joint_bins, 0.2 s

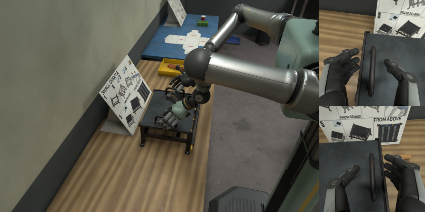R joints 88 61 -118 121 -29 -50 -145, 575 -271 170, 69 -1 -72, 1 -100 3, 59, tips 0 -39 145, 23 38 147, 0 38 147, -23 38 147. L joints 99 -4 -128 102 -62 -42 -71, 573 -21 165, 70 -1 -72, 1 -100 2, 60, tips 0 39 145, 23 -38 147, 0 -38 146, -23 -38 147. Torso joints 817. Base. Camera 388 836 933, 18 -76 -62, -97 -23 -1

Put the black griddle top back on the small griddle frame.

128 128 128 128 127 128 128 121 128 128 128 128 128 128 128 128 128 128 128 128 128 128 128 128 128 128 128 122 128 128 128 128 128 128 128 128 128 128 128 128 128 128 128 128
